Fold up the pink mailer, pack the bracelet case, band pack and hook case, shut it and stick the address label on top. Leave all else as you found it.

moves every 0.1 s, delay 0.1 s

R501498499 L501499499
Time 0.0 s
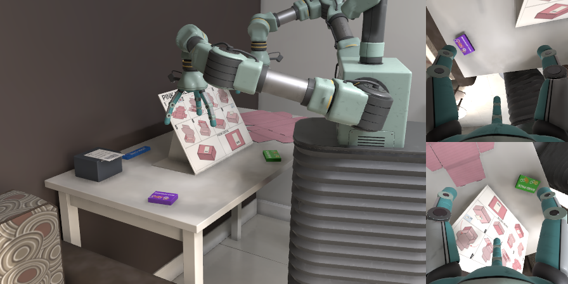C518 R540595723500600500479500402142t500418647i571541647m429541647e609516725 L481598621500600500520500598142t500582647i571459647m429459647e505548555

R501497499 L501497499
R501494499e496496500 L501494499e500496502
R501488499e496490500 L501488499e500490502
R501481499e496483500 L501482498e500484502
R501476498e497478500 L501476498e500479502
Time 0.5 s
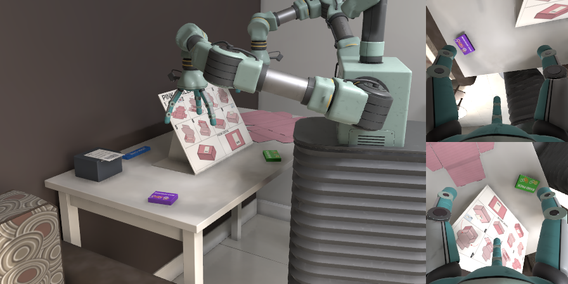C518 R540594723500600500479500402142t500418647i571541647m429541647e609515725 L481596621500600500520500598142t500582647i571459647m429459647e505547555

R501471498e497475499 L501471498e500475502
R501467498e497472498 L501467499e501472503
R501469499e497473499 L501469499e501472503
R501471499e497474500 L501472499e500474503
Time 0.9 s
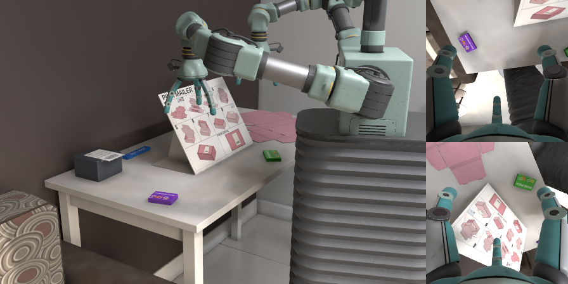C518 R540585723500600500479500402142t500418647i571541647m429541647e609507725 L481587621500600500520500598142t500582647i571459647m429459647e505539555

R501472499e496474500 L501473499e500474502
R501473499e496474500 L501474499e500475502
R501472499e496474500 L502473499e500475502
R501472499e497474500 L502472498e500475502
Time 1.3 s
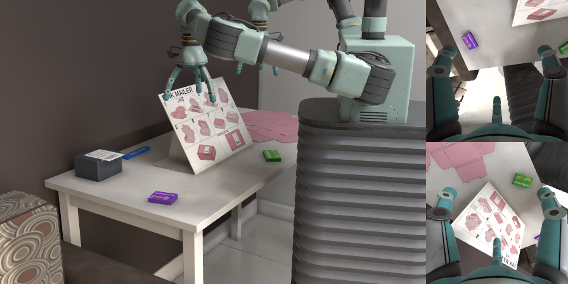C518 R540575723500600500479500402142t500418647i571541647m429541647e609497725 L481578621500600500520500598142t500582647i571459647m429459647e505529555

R501472498e497475500 L502473498e500475502
R501474498e496475500 L501474498e500476502
R501473498e496475500 L501473499e500475503
R501474499e496475501 L501473499e500476503
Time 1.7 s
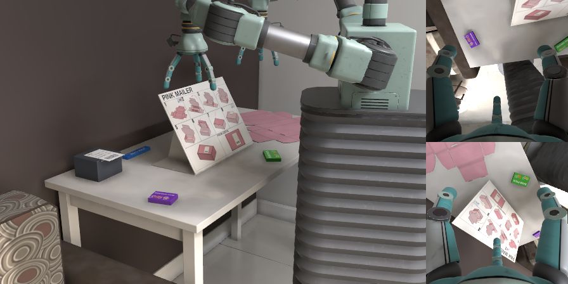C518 R540566723500600500479500402142t500418647i571541647m429541647e609489725 L481569621500600500520500598142t500582647i571459647m429459647e505520555

R501472499e496474501 L501472499e500475503
R502472499e496474501 L501473499e500475502
R502472498e496473500 L501473498e500474502
R501471498e496473500 L501472498e500473502
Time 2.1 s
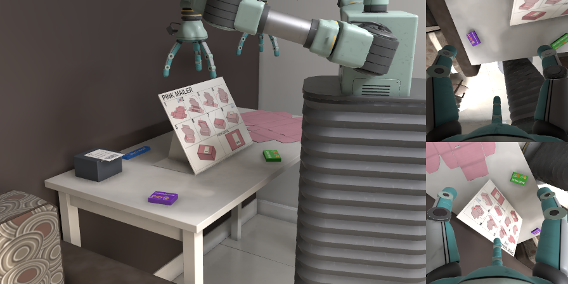C518 R540558723500600500479500402142t500418647i571541647m429541647e609480725 L481560621500600500520500598142t500582647i571459647m429459647e505511555

R501471498e496473500 L501471498e500473502
R501471499e496473500 L501471499e500474503
R501472499e496474500 L501472499e500475503
R501473499e496475500 L502474499e500476503
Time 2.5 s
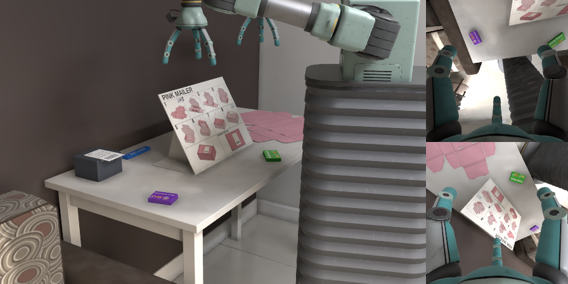C518 R540548723500600500479500402142t500418647i571541647m429541647e609470725 L481550621500600500520500598142t500582647i571459647m429459647e505502555

R501475499e496476501 L502475498e500477502
R501478498e495477502 L501478498e499479502
R501483498e495481503 L501483498e498483502
R501489498e495488502 L501490499
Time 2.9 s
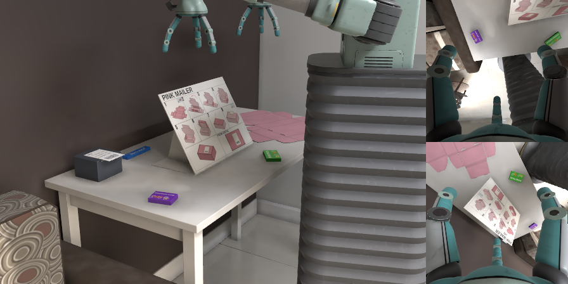C518 R540540723500600500479500402142t500418647i571541647m429541647e609462725 L481542621500600500520500598142t500582647i571459647m429459647e505493555

hold
hold
hold
L501497498
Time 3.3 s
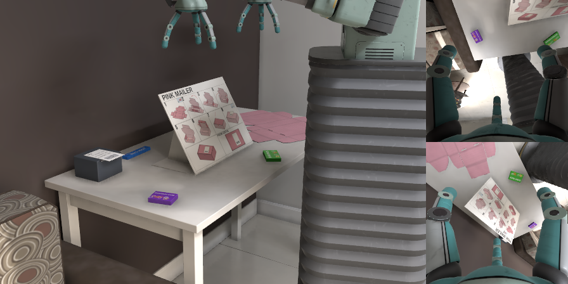C518 R540538723500600500479500402142t500418647i571541647m429541647e609459725 L481540621500600500520500598142t500582647i571459647m429459647e505491555

hold
hold
B500499499
B499494497
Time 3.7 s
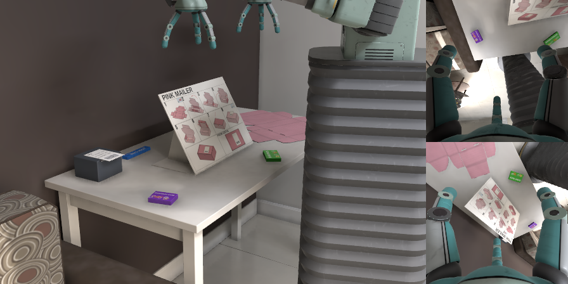C518 R540538723500600500479500402142t500418647i571541647m429541647e609459725 L481540621500600500520500598142t500582647i571459647m429459647e505491555

B499487493
B498480489
B498473484
B497467481
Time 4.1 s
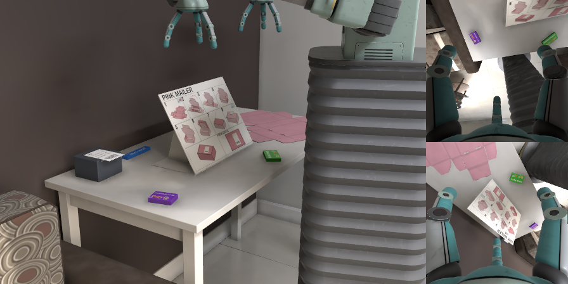C518 R543537727500600500478500403142t500418647i571541647m429541647e612459729 L483540626500600500522500598142t500582647i571459647m429459647e506491561

B496461478
B495455475
B494450471
B494446469
